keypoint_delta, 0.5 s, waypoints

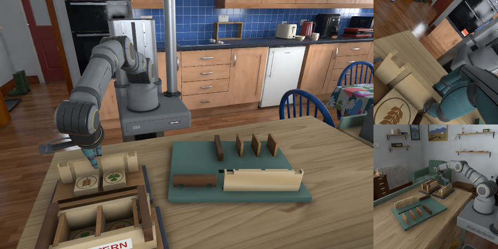R -247 365 501, 1 100 5, -26 -5 96, 7, tips 13 29 104, 17 49 105, 4 50 105. Base. Camera 444, 0 45 89, 100 0 0

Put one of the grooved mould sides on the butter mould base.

R497502500506499496503499504t500499500i500501500m500501500 B500500500
